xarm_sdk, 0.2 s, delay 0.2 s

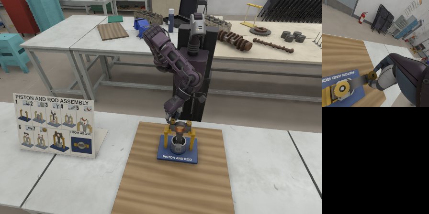R 487 1 230, 0 1 -100, 73 -68 0, 13, tips 11 22 104, 12 57 105, 6 36 55, -8 34 50, -18 34 45. Base. Camera 998 111 789, -70 -23 -68, -30 95 0
arm.set_servo_cartesian([486.9, 0.6, 230.5, -179.7, -0.5, 46.8])
arm.set_gripper_position(133)
arm.move_thumb(10.9, 21.8, 104.3)
arm.move_index(12.4, 57.5, 105.0)
arm.move_middle(5.7, 36.5, 54.5)
arm.move_ring(-8.1, 33.6, 50.0)
arm.move_little(-18.0, 33.5, 44.7)
base.move(0.0, 0.0, 0.0)

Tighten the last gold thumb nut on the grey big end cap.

arm.set_servo_cartesian([487.6, 2.1, 230.6, -179.7, -0.4, 54.6])
arm.set_gripper_position(150)
arm.move_thumb(12.2, 20.2, 104.2)
arm.move_index(12.4, 58.2, 105.0)
arm.move_middle(5.7, 36.5, 58.6)
arm.move_ring(-8.1, 33.6, 51.5)
arm.move_little(-18.0, 32.5, 46.8)
base.move(0.1, 0.0, 0.0)
